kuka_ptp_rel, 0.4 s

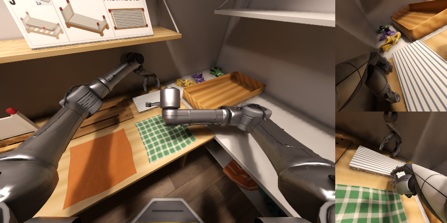R joints 63 30 -69 121 27 -98 92, 595 19 820, 9 5 -99, 100 2 9, 0, tips 27 85 102, 31 119 131, 5 43 70, -11 40 63. L joints 71 30 -44 57 82 -69 -21, 821 114 827, -8 -4 -100, -58 81 1, 79, tips 11 -3 134, 25 -98 135, 7 -98 135, -11 -99 131. Torso joints 576. Base. Head 0 45. Camera 138 0 1276, 70 0 -71, 0 -100 0

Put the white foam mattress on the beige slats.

R: PTP_REL {A1 2.26, A2 -0.18, A3 1.68, A4 -0.66, A5 2.72, A6 -0.71, A7 -0.62}
L: PTP_REL {A1 -3.42, A2 6.94, A3 -1.17, A4 14.41, A5 -1.43, A6 0.47, A7 5.75}
L: GRIP(79.0)
